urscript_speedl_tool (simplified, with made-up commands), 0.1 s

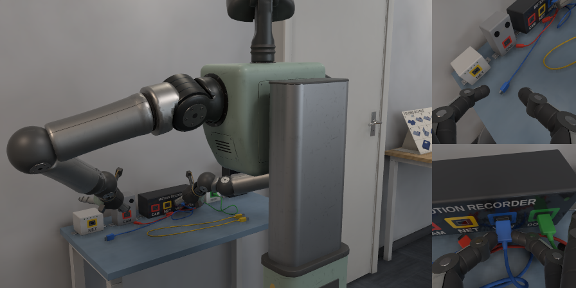R -145 600 1741, -46 58 67, 82 -1 57, 12, tips 0 -16 143, 23 87 141, 0 14 145, -23 78 145. L -349 486 1395, -11 56 82, 92 37 -13, 35, tips 0 27 144, 23 -102 129, 0 -26 146, -23 -102 129. Base. Camera 1423, 0 20 98, 100 1 0

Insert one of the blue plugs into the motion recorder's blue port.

right: speedl(in_tool([0.008, 0.001, 0.012, 0.00, 0.00, 0.00]), a=5)
right: rq_move(255)
right: set_thumb([0.000, 0.000, 0.000])
right: set_index([0.000, 0.000, 0.000])
right: set_middle([0.000, 0.000, 0.000])
right: set_ring([0.000, 0.000, 0.000])
left: speedl(in_tool([0.000, 0.000, 0.000, 0.00, 0.00, 0.00]), a=5)
left: rq_move(183)
left: set_thumb([0.000, 0.000, 0.000])
left: set_index([0.000, 0.000, 0.000])
left: set_middle([0.000, 0.000, 0.000])
left: set_ring([0.000, 0.000, 0.000])
set_base([0.000, 0.000, 0.00])
